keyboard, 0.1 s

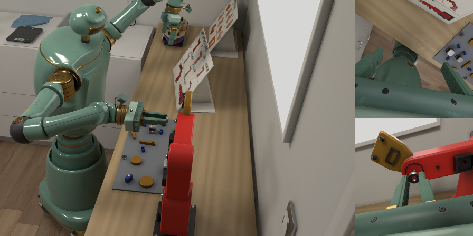R 3 783 1065, 100 -1 -9, -9 0 -100, 19. L 4 786 1729, -14 99 1, 28 5 -96, 110. Base. Camera 1128, 4 59 81, 100 -6 0

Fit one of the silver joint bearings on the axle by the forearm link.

R> d1 x19
